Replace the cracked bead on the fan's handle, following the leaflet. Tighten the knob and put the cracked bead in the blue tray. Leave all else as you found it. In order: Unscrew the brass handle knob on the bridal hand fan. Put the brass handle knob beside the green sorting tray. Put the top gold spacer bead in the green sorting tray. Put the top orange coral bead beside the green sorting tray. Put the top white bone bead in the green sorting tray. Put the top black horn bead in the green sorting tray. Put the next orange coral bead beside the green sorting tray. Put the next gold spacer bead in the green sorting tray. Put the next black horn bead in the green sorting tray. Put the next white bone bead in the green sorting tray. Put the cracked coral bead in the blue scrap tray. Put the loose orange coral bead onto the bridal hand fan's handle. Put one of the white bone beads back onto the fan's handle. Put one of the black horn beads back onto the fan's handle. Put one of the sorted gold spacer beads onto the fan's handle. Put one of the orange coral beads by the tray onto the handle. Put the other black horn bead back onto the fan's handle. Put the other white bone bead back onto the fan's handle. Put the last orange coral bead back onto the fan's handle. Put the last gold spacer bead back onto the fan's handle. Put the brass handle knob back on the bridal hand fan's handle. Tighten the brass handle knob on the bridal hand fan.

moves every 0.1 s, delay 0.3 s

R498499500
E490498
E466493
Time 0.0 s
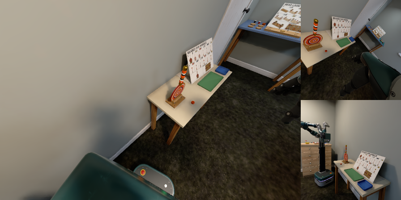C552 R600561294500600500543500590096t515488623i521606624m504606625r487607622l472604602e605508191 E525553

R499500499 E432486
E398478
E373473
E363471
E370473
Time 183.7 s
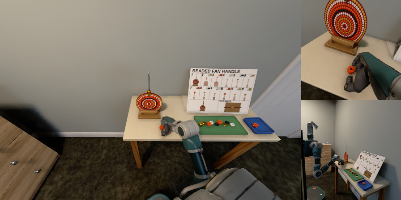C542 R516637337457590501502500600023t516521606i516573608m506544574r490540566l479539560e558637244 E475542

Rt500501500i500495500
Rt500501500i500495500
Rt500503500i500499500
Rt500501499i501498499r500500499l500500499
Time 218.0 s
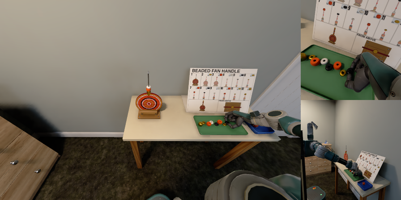C542 R621635346457590501503500600010t518527607i518562609m507543574r490540566l479539560e619557251 E475542

R490476501m500500497r500500497l501500498
R480468503m500500497r500500497l500500498
R467464505t499502498m500500497r500500497l500500498
R456465507i500495498m500500497r500501498l500501498
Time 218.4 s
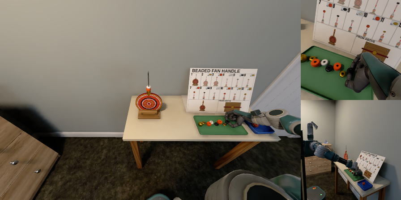C542 R620631346457590501503500600010t518529607i518563608m507543571r490540563l479539557e619554250 E475542

R452466508t500502498m500501498
R451466509i501494498r500501499l500501499
R451466508t500503498m500501499r500501498l500501499
R451466508m500500499
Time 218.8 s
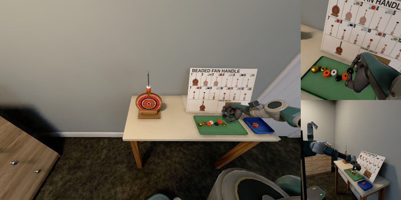C542 R607617348458591501503501600010t517529607i518563608m507543567r490540560l479540554e619544248 E475542

R451465508501500501500i501494497m500500498l500500499
R451466508r499501499l500500499
R451466508e493479514
R451466508
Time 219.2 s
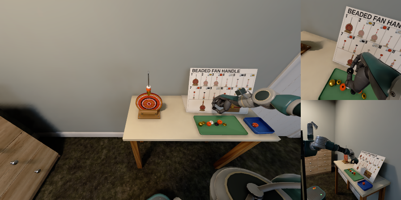C542 R588604352458591501503501600010t518529607i518563609m507544566r490541558l478541553e617534250 E475542

R451466507
R451466507500499501500
R452466508
R452466508
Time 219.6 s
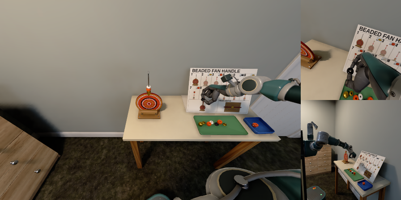C542 R568590355458591501503500600010t518529607i518563609m507544564r490542558l478541552e614525256 E475542

R452466508
R451466507e493500530
R452465508e490498533
R452465508e485491533
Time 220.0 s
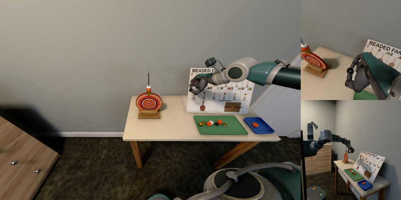C542 R549576359458591500503501600010t518529607i518563609m507544564r490542558l478541552e612523265 E475542

R453465508e479479528
R452466507
R450472507
R450480507
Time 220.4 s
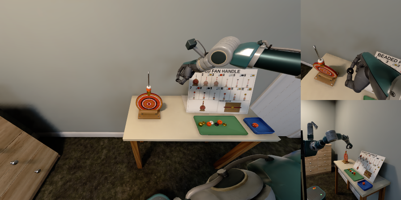C542 R530563362458591500503501600010t518529607i518563609m507544564r490542558l478541552e605519278 E475542

R452491507
R457498506
R467503504
R479503502
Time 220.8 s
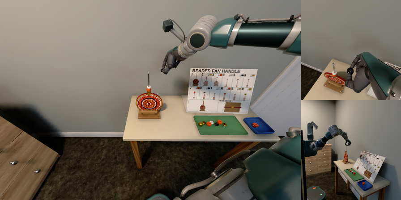C542 R510553365458591500503501600010t518529607i518563609m507544564r490542558l478541552e590503286 E475542

R490502500t499502499
Rt499501499i500495498m500500501r500500501l501500501
Rm500500502
Ri501495498m500500503r500499502l501499502
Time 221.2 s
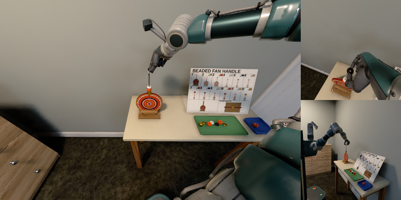C542 R498554367458591501503501600010t518529607i518563609m507544564r490542558l478541552e582498290 E475542

hold
hold
R500499498
R501499497
